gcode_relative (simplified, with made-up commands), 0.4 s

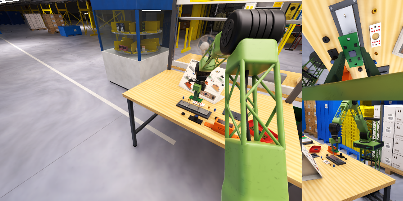R 901 188 108, 0 0 -100, 95 -30 0, 43. Base. Camera 22 226 666, 76 29 -58, 35 -93 0

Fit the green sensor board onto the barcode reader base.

G91 G1 X-0.1 Y-0.8 Z-16.5 A0.0 B0.0 C0.0 S37.2
